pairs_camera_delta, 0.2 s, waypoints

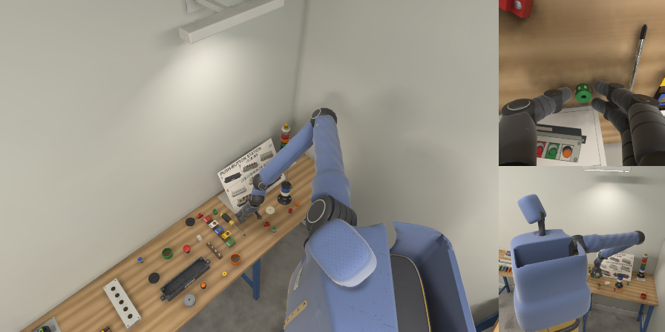R -21 294 1827, -24 49 84, -81 37 -45, 32, tips 0 -28 176, 15 27 178, -15 27 178. Base. Camera 2386, -1 -66 -75

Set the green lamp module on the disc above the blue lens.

position x=+0 y=+2 z=+1 rotation rx=-0.1 ry=-0.1 rz=+0.0 grip=+1 thumb thumb_x=+0 thumb_y=+0 thumb_z=+0 index index_x=+0 index_y=+0 index_z=+0 middle middle_x=+0 middle_y=+0 middle_z=+0 | base forward=+0 left=+0 turn_left=+0.0
